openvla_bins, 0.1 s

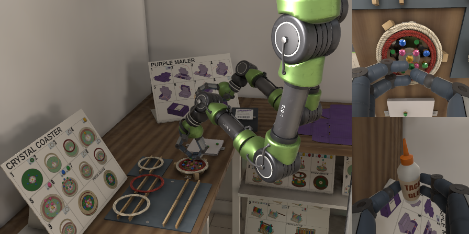R 107 -85 1829, -97 24 10, -26 -88 -40, 26, tips 0 -22 146, 12 21 146, -12 21 146. L 60 150 1529, 5 92 38, -91 -11 40, 0, tips 0 8 130, 12 -11 132, -12 -6 130. Base. Camera 1546, -5 -93 -38

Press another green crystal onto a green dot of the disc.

128 128 128 128 128 128 23 128 128 128 128 128 128 128 128 128 125 131 125 128 128 128 0 128 128 128 128 128 128 128 128 128 128 128 128
